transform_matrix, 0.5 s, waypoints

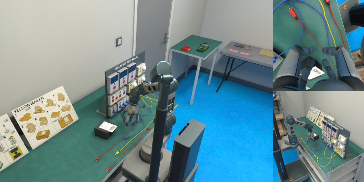R 355 -141 102, 10 17 -98, -28 95 14, 39, tips 0 -28 158, 28 0 158, 0 30 158, -31 0 158. Base. Camera -444 914 1214, 49 -69 -53, -80 -60 4
matrix: -0.955 -0.281 0.097 0.355 -0.262 0.950 0.172 -0.141 -0.141 0.139 -0.980 0.102; gripper: 0.039; thumb: 0.000 -0.028 0.158; index: 0.028 0.000 0.158; middle: 0.000 0.030 0.158; ring: -0.031 0.000 0.158
base: 0.000 0.000 0.000

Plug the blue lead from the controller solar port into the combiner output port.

matrix: -0.837 -0.548 -0.002 0.326 -0.548 0.837 -0.002 -0.096 0.003 0.000 -1.000 0.078; gripper: 0.040; thumb: 0.000 -0.029 0.157; index: 0.029 0.000 0.158; ring: -0.030 0.000 0.158
